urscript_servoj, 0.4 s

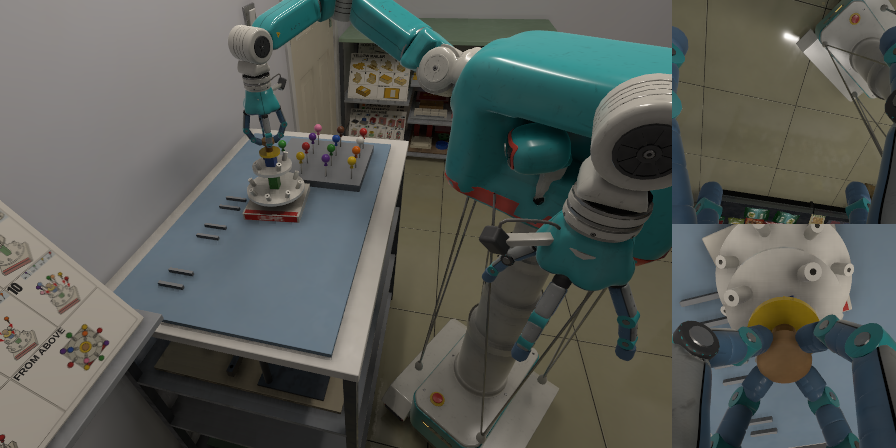R joints 25 115 -32 105 -68 77 124, 330 -559 1057, 0 0 -100, 45 89 0, 23, tips 0 -18 121, 18 0 121, 0 18 122, -18 0 121. L joints 98 49 -69 100 -74 96 -16, 429 129 1125, 0 0 -100, 0 -100 0, 126, tips 0 73 123, 73 0 123, 0 -73 123, -73 0 123. Torso joints 479. Base. Camera 771 155 1473, -52 -57 -64, -72 70 -4
servoj([0.4307, 2.0072, -0.5668, 1.8268, -1.1796, 1.3503, 2.1682]) # right
rq_move(208) # right
set_thumb([0.000, -0.018, 0.121]) # right
set_index([0.018, 0.000, 0.121]) # right
set_middle([0.000, 0.018, 0.122]) # right
set_ring([-0.018, 0.000, 0.121]) # right
servoj([1.7052, 0.8486, -1.2118, 1.7518, -1.2918, 1.6757, -0.2839]) # left
rq_move(0) # left
set_thumb([0.000, 0.073, 0.123]) # left
set_index([0.073, 0.000, 0.123]) # left
set_middle([0.000, -0.073, 0.123]) # left
set_ring([-0.073, 0.000, 0.123]) # left
set_torso([0.479])
set_base([0.000, 0.000, 0.0000])

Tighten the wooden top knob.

servoj([0.4313, 2.0077, -0.5657, 1.8237, -1.1781, 1.3533, 2.1850]) # right
rq_move(220) # right
set_thumb([0.000, -0.019, 0.121]) # right
set_index([0.019, 0.000, 0.121]) # right
set_middle([0.000, 0.019, 0.122]) # right
set_ring([-0.019, 0.000, 0.121]) # right
